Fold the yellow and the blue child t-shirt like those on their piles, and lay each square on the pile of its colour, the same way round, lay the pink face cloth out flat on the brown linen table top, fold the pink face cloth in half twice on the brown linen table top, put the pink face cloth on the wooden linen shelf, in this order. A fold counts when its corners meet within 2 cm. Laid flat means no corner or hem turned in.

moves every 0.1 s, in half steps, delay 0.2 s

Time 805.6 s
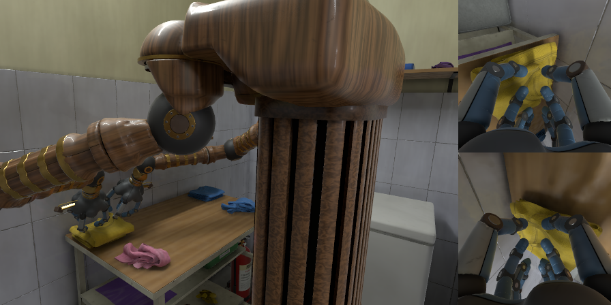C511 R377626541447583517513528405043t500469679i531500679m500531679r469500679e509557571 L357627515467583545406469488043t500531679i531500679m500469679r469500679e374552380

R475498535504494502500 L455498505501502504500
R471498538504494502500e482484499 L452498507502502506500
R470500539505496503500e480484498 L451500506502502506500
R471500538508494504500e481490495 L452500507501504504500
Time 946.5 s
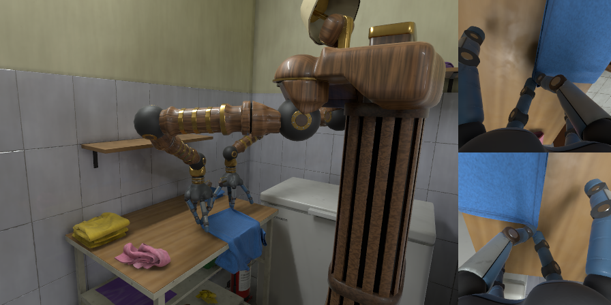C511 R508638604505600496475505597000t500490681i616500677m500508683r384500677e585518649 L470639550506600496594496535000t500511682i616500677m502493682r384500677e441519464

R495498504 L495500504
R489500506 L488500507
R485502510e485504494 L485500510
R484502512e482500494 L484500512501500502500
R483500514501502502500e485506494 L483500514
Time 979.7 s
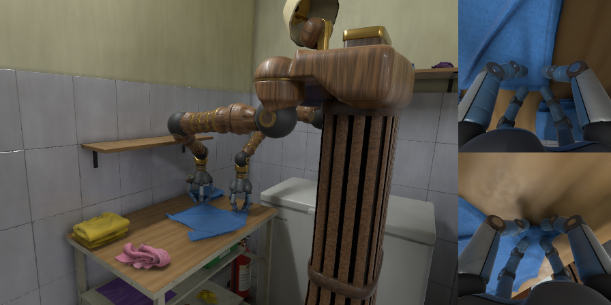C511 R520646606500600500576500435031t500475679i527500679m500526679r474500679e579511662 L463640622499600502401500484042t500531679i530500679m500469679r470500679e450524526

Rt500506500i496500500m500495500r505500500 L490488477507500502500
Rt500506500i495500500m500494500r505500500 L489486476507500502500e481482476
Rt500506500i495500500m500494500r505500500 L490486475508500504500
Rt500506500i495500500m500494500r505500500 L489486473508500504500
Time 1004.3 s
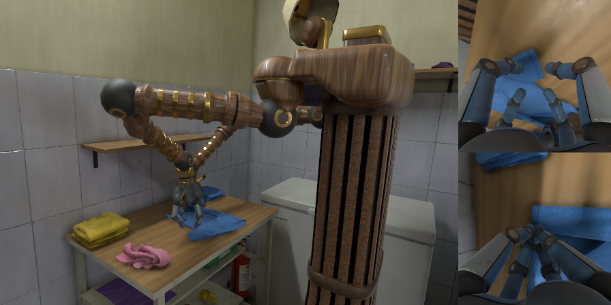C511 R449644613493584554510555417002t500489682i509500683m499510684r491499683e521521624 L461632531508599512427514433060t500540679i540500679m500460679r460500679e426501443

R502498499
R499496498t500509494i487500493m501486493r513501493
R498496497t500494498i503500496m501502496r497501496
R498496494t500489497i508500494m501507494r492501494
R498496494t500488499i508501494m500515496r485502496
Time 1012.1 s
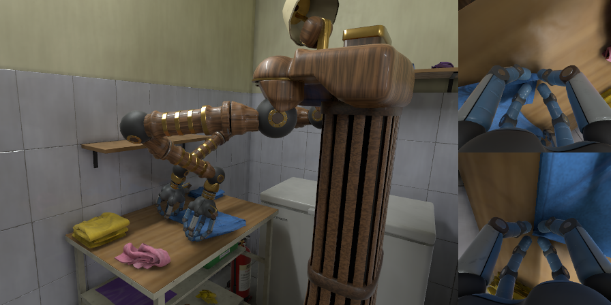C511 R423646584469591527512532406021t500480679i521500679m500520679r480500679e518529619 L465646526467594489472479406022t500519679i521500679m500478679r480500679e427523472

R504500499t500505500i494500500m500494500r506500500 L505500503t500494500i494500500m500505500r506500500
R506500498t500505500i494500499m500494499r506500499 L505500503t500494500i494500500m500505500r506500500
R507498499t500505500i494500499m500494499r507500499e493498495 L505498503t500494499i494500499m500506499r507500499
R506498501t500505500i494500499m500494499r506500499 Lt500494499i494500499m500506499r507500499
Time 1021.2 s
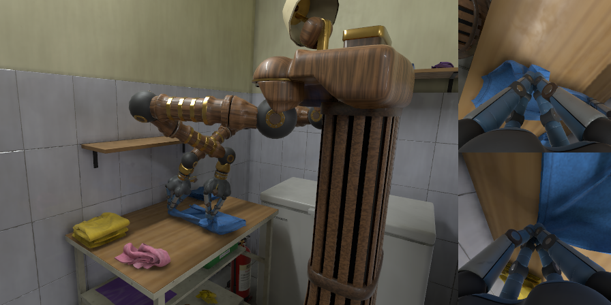C511 R429636588464591519510524404002t500491682i512499684m499512685r490501684e528523632 L482628544476597501423482438003t500509683i511500684m499486684r491498683e430506489

R512496516495500504500 L520496525496524501500e513484536
R513496513495500504500 L520496525497526500500
R511496514494500505500 L523496525497526500500
R510498513494500505500e518500516 L523498525496524501500
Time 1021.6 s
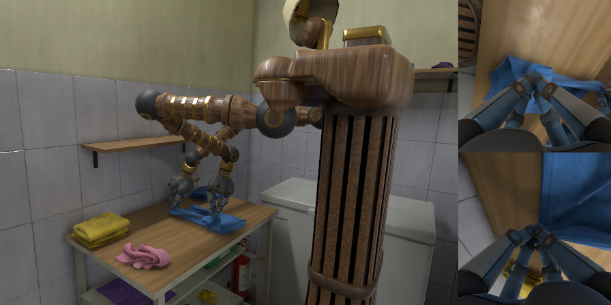C511 R431635591462591516510521403002t500491682i512499684m499512685r490501684e533523636 L486627550475597503413479455003t500509683i511500684m499486684r491498683e433503497

R511500514495500504500e516504513 L520498525496524501500
R511502511495498504500e520508515 L521498527496526501500
R510502513495500504500 L521500527494526502500
R510504510494500505500 L524504527491524502500
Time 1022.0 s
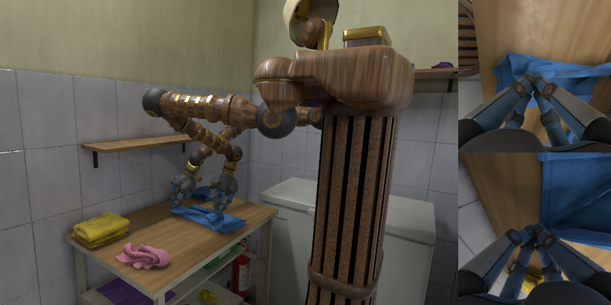C511 R433635594459590512509517402002t500491682i512499684m499512685r490501684e538523641 L491627556476597504406478473003t500509683i511500684m499486684r491498683e437502505

R510504510494500505500 L521508527491522502500
R510506510495500504500 L521510527492522503500
R509508508495500504500 L523512525492522503500
R507508509495500504500 L521514524492522503500e524504540
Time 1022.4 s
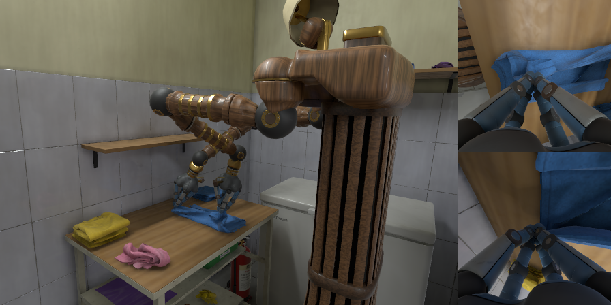C511 R435636597456589508509513401002t500491682i512499684m499512685r490501684e543525644 L495628562475597503403475492003t500509683i511500684m499486684r491498683e442503514

R506506508495500504500 L520516522492522503500e525504539
R507506509495500504500 L519516521492522503500e526510536
R508508507495500504500 L519516521493520501500e520510528
R507506505495500504500 L516514520493520501500
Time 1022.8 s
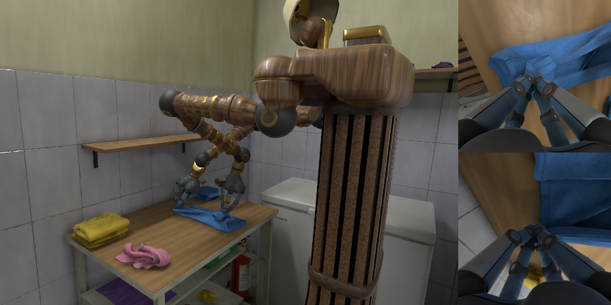C511 R436639599454588505509510401002t500491682i512499684m499512685r490501684e547528646 L500632568473596501404473510003t500509683i511500684m499486684r491498683e448504523

R507508505497500502500 L515516516491518502500
R508508507497500502500 L514516514491516502500
R505508506497500502500 L512514516494516502500
R505508503497500502500 L513516513494516502500
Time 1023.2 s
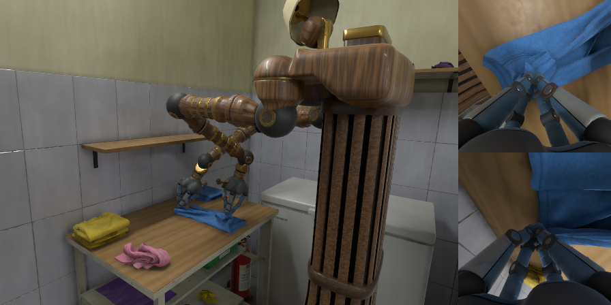C511 R438640600452588502509507401002t500491682i512499684m499512685r490501684e550530648 L503636572472596498407473526003t500509683i511500684m499487684r491498683e453506530

R505508503497500502500 L511516511493514501500
R505508503497500502500 L510516510493512501500
R504508502497500502500 L509514508494512502500t500485492i480500490m501520489r519502491
R503506500 L506512508496510501500t500487494i484500492m501516491r514502493
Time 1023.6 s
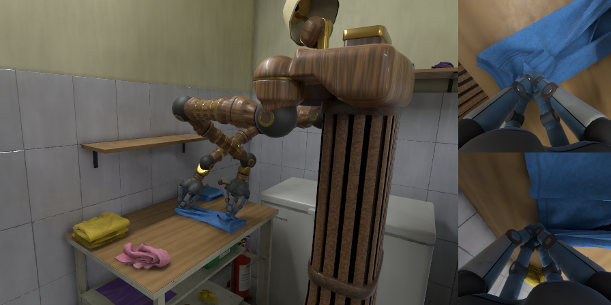C511 R439643602450587500508504400002t500491682i512499684m499512685r490501684e553532649 L505639576470595496411474538003t500509683i511500684m499487684r491498683e457509535

R503502500500500503500 L504506502497506500500t500488494i486500493m501515492r513502494
L500500497500502500500m501515493
R500498497500500500500
hold
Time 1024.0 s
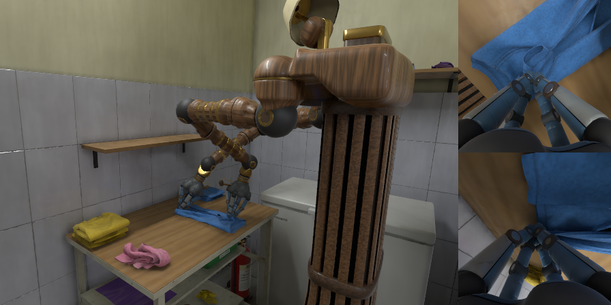C511 R439644603449586498508503400002t500491682i512499684m499512685r490501684e555534650 L506642577469595495414475544003t500509683i512500684m499486684r490498684e459511536

hold
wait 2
R499498496 L500500497
L499500496
hold
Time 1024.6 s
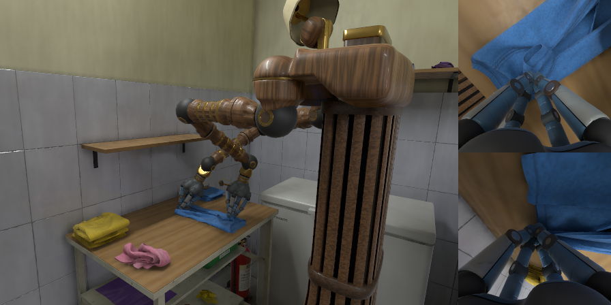C511 R439644603449586498508503400002t500491682i512499684m499512685r490501684e554534650 L506642577469595495414474544003t500509683i512500684m499487684r490498684e459511536

hold
hold
R499496496 L500496497502498499500
R498494494 L499496496504494499500
R498494494e493500498 L498494494504492499500e492496493
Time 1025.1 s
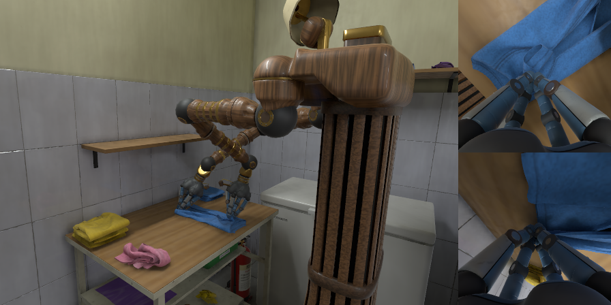C511 R439644602449586498508503400002t500491682i512499684m499512685r490501684e554534650 L506642577469595495414475544003t500509683i512500684m499487684r490498684e459511536

R495494494e489496496 L498494494505492496500
R495492494 L497492492505490496500
R495490494 L494490489506490498500
R494494492 L493490488506490498500
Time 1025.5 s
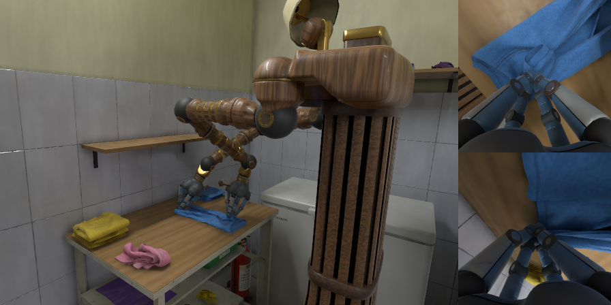C511 R438643602449586498508503400002t500491682i512499684m499512685r490501684e553532649 L506641576471596497411475538003t500509683i512500684m499487684r490498684e456510534

R494494492 L493490485506488495500
R493494491 L492490483506488495500
R493492491 L488488482508488497500
R491494489 L486484476506490498500
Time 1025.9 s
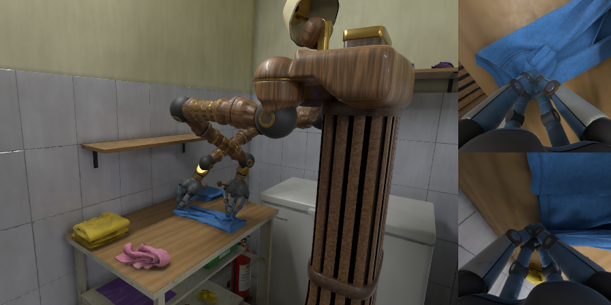C511 R437642601449586498508503400002t500491682i512499684m499512685r490501684e552532649 L504639574474597499407476528003t500509683i512500684m499486684r490498684e452509529

R491494489 L481484469503494498500e479482471
R492494486 L476482463
R492494486 L475482461
R490494487 L484494477
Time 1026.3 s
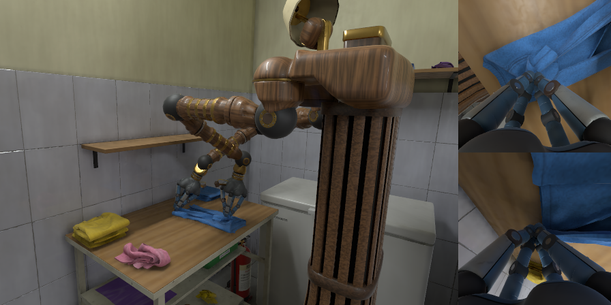C511 R434641599449586498508503400002t500491682i512499684m499512685r490501684e550532648 L500636569476597501405476522003t500509683i512500684m499487684r490498684e447505522

R491498489 L498510497
R495498494 L510520513498502501500
L515524519497504502500
R502500503 L514520514495508504500
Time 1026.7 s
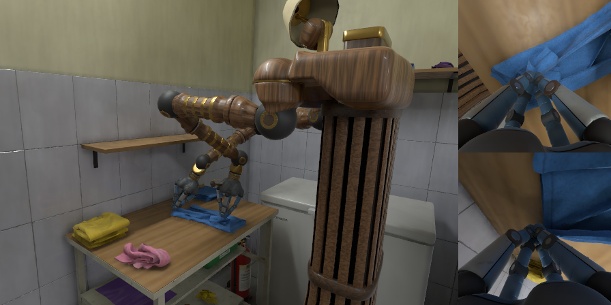C511 R432640596449586498509503400002t500491682i512499684m499512685r490501684e548532646 L498636566476597501405476522003t500509683i512500684m499487684r490498684e446506521

R504504505 L509514508494512505500
R505506503 L507510505492512503500
R505508503 L505508503494512502500
R505508503 L504506502495510504500e514498517
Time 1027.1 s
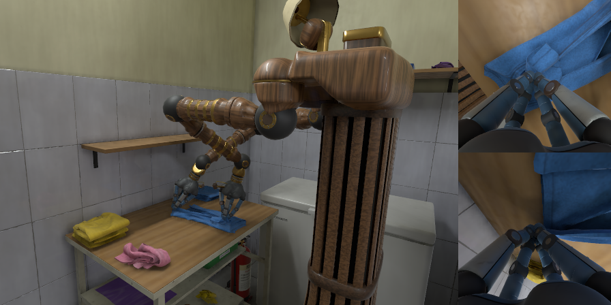C511 R433641597449586498508503400002t500491682i512499684m499512685r490501684e548533647 L500640569473596498408475530003t500509683i512500684m499487684r490498684e450509527

R505506503 L504506502495510504500
R504504502 L504504502497510502500
R503506500 L503502498496510501500
R503504500 L500500497497508502500
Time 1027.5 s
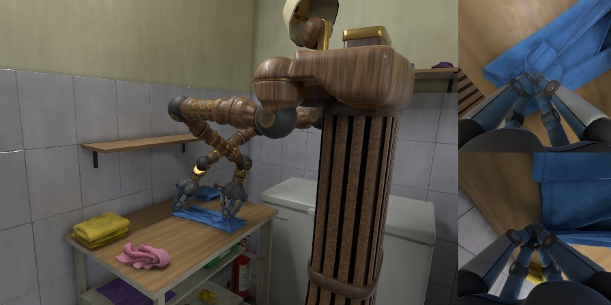C511 R434642599449586498508503400002t500491682i512499684m499512685r490501684e549534647 L501642570471596496411474538003t500509683i512500684m499487684r490498684e453509530

R503504500 L500500497497506502500
hold
hold
hold
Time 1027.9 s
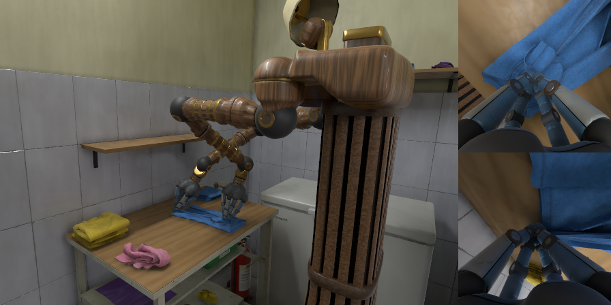C511 R434644599449586498508503400002t500491682i512499684m499512685r490501684e550534647 L501642570469595495414474544003t500509683i512500684m499487684r490498684e455509531

R498496494 L496492498503496500500
R498494491 L493486498506490498500
R498492491 L491484495508486497500
R497490490 L488482492508484497500
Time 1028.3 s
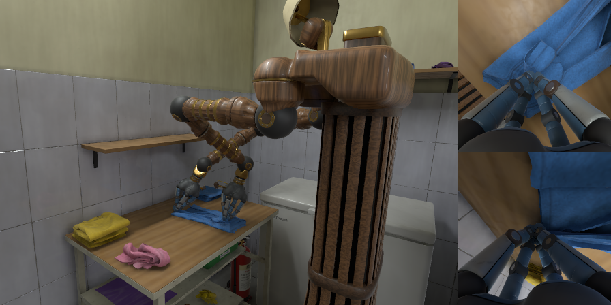C511 R434643599449586498508503400002t500491682i512499684m499512685r490501684e549534647 L500641570470595496413474542003t500509683i512500684m499486684r490498684e453508530

R497490490 L488478492508482497500
R498492491 L485478491510482497500
R498494491502500499500 L483480488510480497500e477486467
R495494491503500498500 L483480485512478496500i484500493m501516492r515502493e473482463
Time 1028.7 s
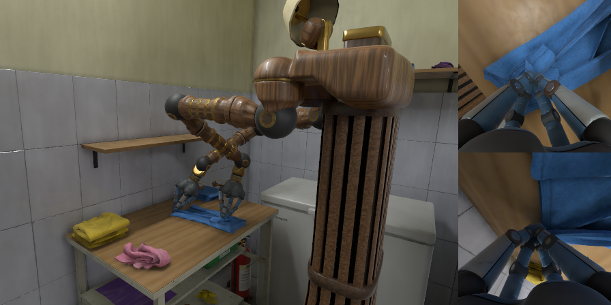C511 R433642597449586498508503400002t500491682i512499684m499512685r490501684e548534646 L498637569473596498408474528003t500509683i512500684m499486684r490498684e448505524

R497494492505500496500 L485478484512478496500t500487494i483500492m501517491r516502492e473490460
R497494492506500498500 L482478484511478494500t500486493i481500491m501518490r517502491e472494456
R498498491505500496500 L480478478511478494500t500485493i480500490m501520490r519502491
R497496492505500496500 L476476476511476494500t500484492i479500489m501521489r520502490
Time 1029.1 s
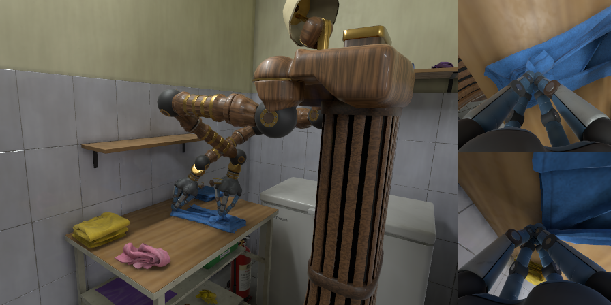C511 R432641596451587500509505401002t500491682i512499684m499512685r490501684e545532645 L494633566476597502404475511003t500509683i511500684m499487684r490498684e443502515

R498496491 L477480475509476495500t500483492i478500489m501522488r522502489
R498496491503500498500 L478482472509476495500
R498496491505500496500 L478484472511476494500
R497496492506502498500 L478488469511476494500
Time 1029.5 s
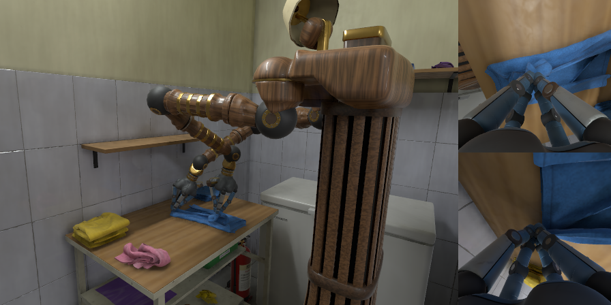C511 R431640595452588503509508401002t500491682i512499684m499512685r490501684e543531643 L489628561479598506403479491002t500509683i511500684m499487684r491498683e436500503

R497496492506502498500 L479494471509476495500e480500449
R498498491505500496500 L482498474508478497500
R497498492 L485500474508480497500
R498498494503500498500 L486502476506480495500
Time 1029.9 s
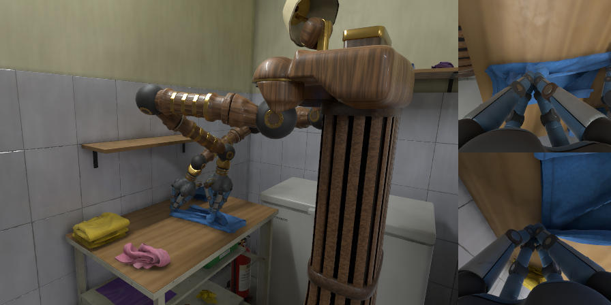C511 R431640593455589507508512401002t500491682i512499684m499512685r490501684e539529641 L484626555481598509405485472002t500508683i511500684m499487684r491498683e431500491

R499498493503500498500e482492486 L487504477505480496500
R498498491503500498500 L488504479506482498500
R498498494503500498500 L491504482504486499500
R499498496 L492504486503488498500
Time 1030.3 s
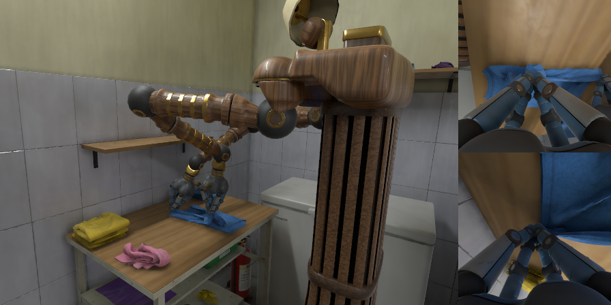C511 R430640592456590508509514401002t500491682i512499684m499512685r490501684e536528638 L480627550483598511410489457002t500508683i511500684m499487684r491498683e428503481

L497502492
hold
hold
hold
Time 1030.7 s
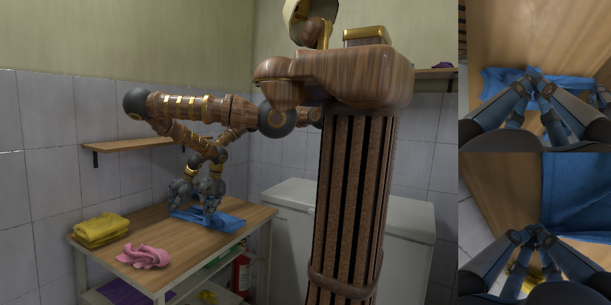C511 R429640591457590509509514401002t500491682i512499684m499512685r490501684e535528638 L479628548483598512413491451002t500508683i511500684m499487684r491498683e427505478

L502500499
hold
R504498499
L503500500
hold
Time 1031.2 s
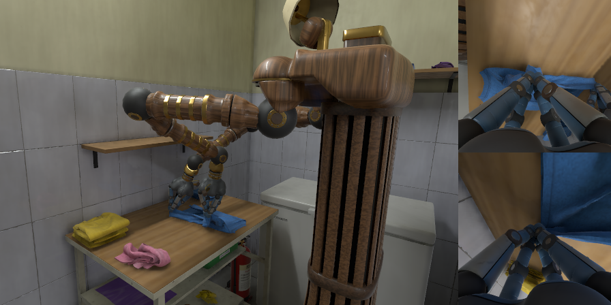C511 R429640591457590509509514401002t500491682i512499684m499512685r490501684e535528638 L479628548483598512413491451002t500508683i511500684m499487684r491498683e427505478

hold
hold
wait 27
R502498499503500500500 L499496496502496499500
R500498497504500499500 L498496491503494498500
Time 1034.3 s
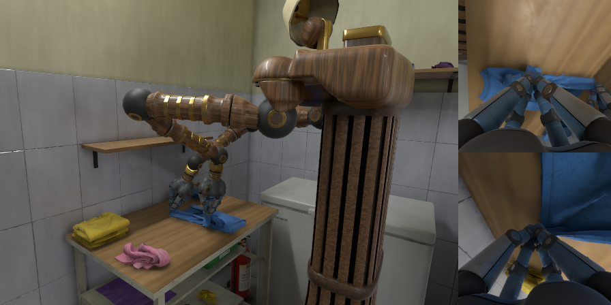C511 R429640591457590509509514401002t500491682i512499684m499512685r490501684e535528638 L479628548483598512413491451002t500508683i511500684m499487684r491498683e427505478

R498498494505500496500 L496494488503492498500
R498498494505500496500 L494492487503490498500
R499498496505500496500 L492492486505490496500
R501498494505500496500 L493492488505490496500
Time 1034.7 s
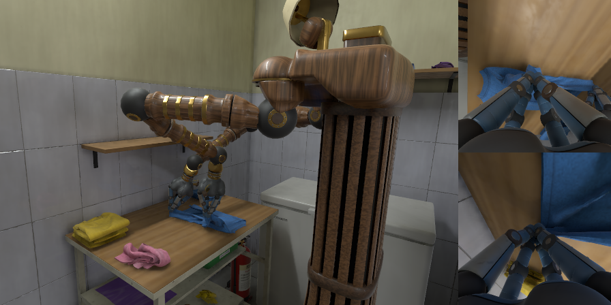C511 R429640591459590512509517402002t500491682i512499684m499512685r490501684e533527636 L478627546484598513416494446002t500508683i511500684m499487684r491498683e426505473

R501498494508500497500 L492492486505490496500
R499498496508500497500 L493492485505490496500e498496468
R498498494505500496500 L493492485505490496500
R499498496505500496500 L494492487502490496500
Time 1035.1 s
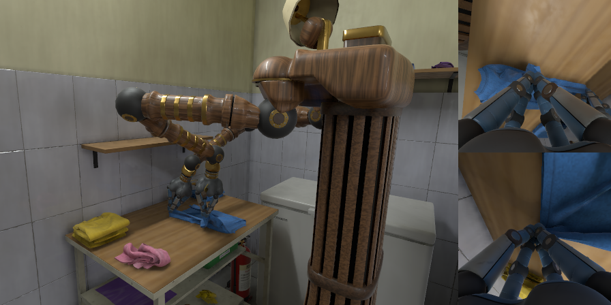C511 R429640590461591516510521403002t500491682i512499684m499512685r490501684e530526633 L476626543486598515420498440002t500508683i511500684m499487684r491498683e426505465

R500498497 L497494490502492496500
R500498497503500498500 L497496492503494498500
hold
L502498499
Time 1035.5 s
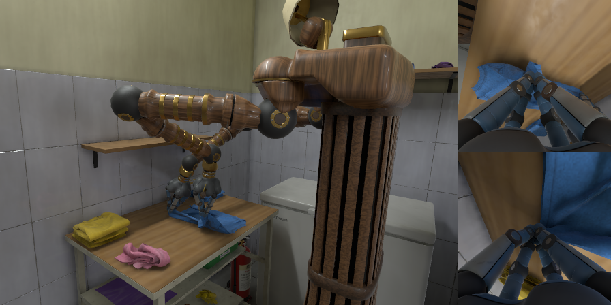C511 R428640589463591519510524403002t500491682i512499684m499512685r490501684e527526631 L474624541488598517425502434002t500509683i511500684m499487684r491498683e425504458

hold
hold
hold
hold
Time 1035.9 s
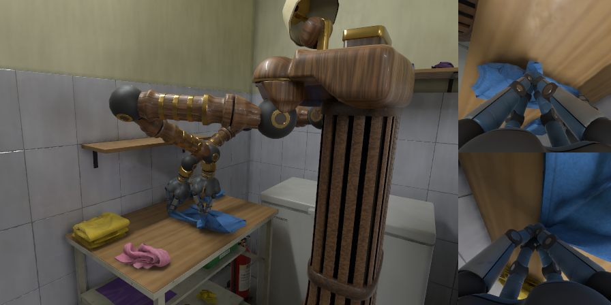C511 R428640589464591519511524404002t500491682i512499684m499512685r490501684e527525630 L474624540488598517425503434002t500509683i511500684m499487684r491498683e425504458

hold
L504498502
hold
hold
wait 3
